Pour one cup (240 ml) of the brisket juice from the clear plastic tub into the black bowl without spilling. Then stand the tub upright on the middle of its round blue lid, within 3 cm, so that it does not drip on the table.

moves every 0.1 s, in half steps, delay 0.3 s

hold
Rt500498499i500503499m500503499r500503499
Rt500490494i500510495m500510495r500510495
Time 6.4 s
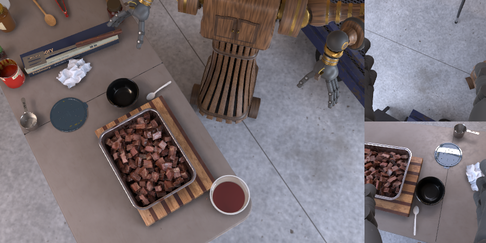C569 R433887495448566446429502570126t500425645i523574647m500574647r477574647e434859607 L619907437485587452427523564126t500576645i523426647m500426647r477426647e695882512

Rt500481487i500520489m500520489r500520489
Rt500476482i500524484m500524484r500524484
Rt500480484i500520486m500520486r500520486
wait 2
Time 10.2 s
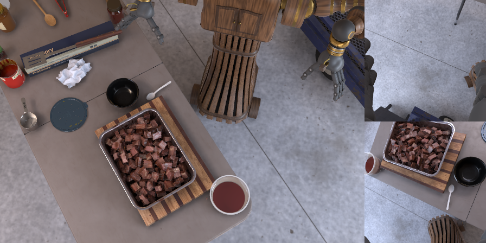C569 R449879485488577437421531553126t500398625i523602629m500602629r477602629e423851599 L619890437485587452427523564126t500576645i523426647m500426647r477426647e695866511

R555494479495480458500
R555490479494480457500
R557482478494480454500
R553474481494482451500
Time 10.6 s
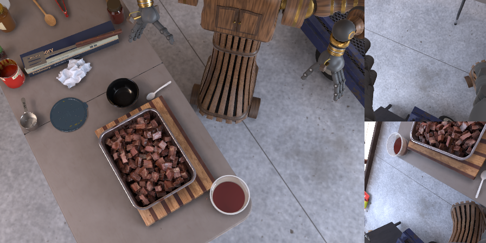C569 R462880479518573435426554541126t500398625i523602629m500602629r477602629e416860592 L619890437485587452427523564126t500576645i523426647m500426647r477426647e695866511

R550468483494484451500e481556464
R545462482493484449500e485560466
R536458484493486447500e486564463 L501498502
R529452485494486444500e488572459
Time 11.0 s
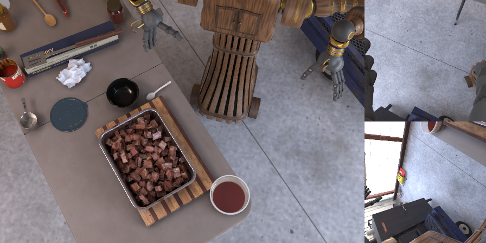C569 R475876475551558436445578528126t500398625i523602629m500602629r477602629e410873584 L619890437485587452427523564126t500576645i523426647m500426647r477426647e695865511

R516450482494488441500e493562465 L497500500
R505448478496490440500e497568464
R496448475498492440500e500582459 L499500498
R487450474500494439500e506584457 Le498488507
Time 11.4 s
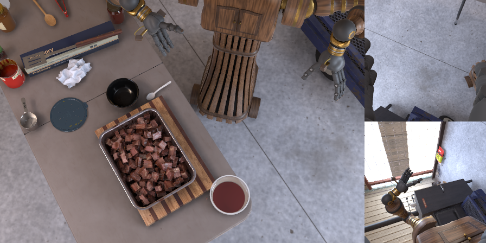C569 R484866471576529442478596519126t500398625i523602629m500602629r477602629e407886576 L620890437485587452427523564126t500576645i523426647m500426647r477426647e695864513

R476454473500496436500
R464458470502496435500 L502498503
R450466466505498435500
R441476458511498433500 L500500500
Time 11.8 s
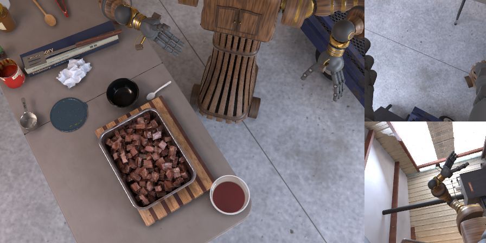C569 R483854466584490446522596517126t500398625i523602629m500602629r477602629e407902567 L619890437485587452427523564126t500576645i523426647m500426647r477426647e694863513

R429486449516498431500
R418496445520498425500
R409512440525496422500
R405530432529492421500
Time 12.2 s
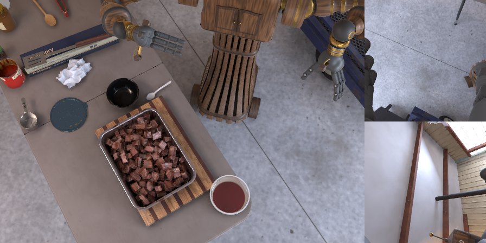C569 R472846458570453446566572522126t500398625i523602629m500602629r477602629e412921558 L619890437485587452427523564126t500576645i523426647m500426647r477426647e695865512

R409548427533490420500
R418568422536488420500
R431588419535484421500
R448602421535482421500
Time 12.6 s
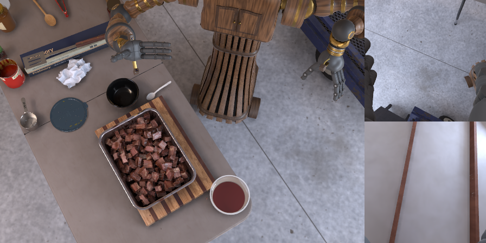C569 R452848445537431438592519534126t500398625i523602629m500602629r477602629e421938551 L619890437485587452427523564126t500576645i523426647m500426647r477426647e695865512

R466614422537478425500
R486622424536476426500
R504626428534474427500
R519624431532470428500
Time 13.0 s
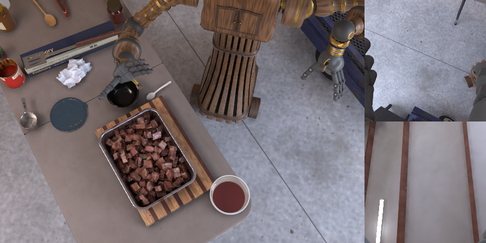C569 R435867427505437422579455541126t500398625i523602629m500602629r477602629e434952544 L619890437485587452427523564126t500576645i523426647m500426647r477426647e695865512

R532616434530468428500
R539604433526468426500
R545592431522470421500
R552582431521470420500
